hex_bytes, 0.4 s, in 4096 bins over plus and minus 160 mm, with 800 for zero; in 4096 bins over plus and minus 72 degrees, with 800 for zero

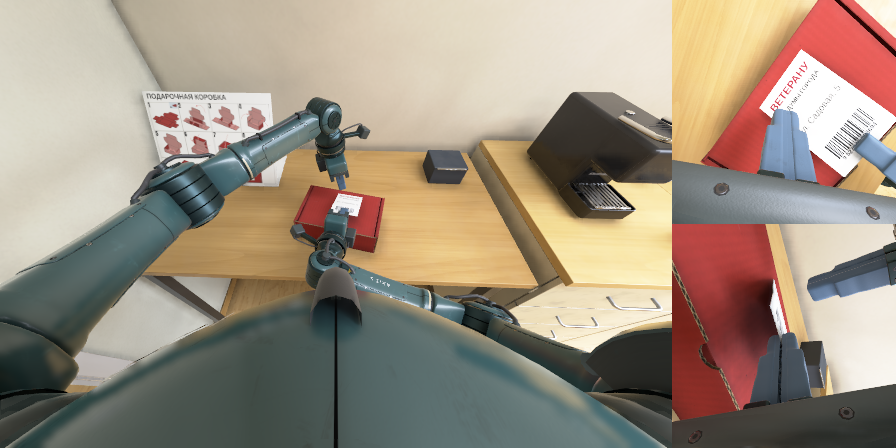R 21 457 393, 23 28 93, 6 -96 27, 0. L 16 433 480, 20 98 7, 17 4 -98, 0. Base. Head 0 52. Camera 1372, 0 79 62, 100 0 0

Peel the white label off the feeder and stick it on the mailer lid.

80476C7F37E7803805FFD85F8A6A68800800800FFF800800800800800
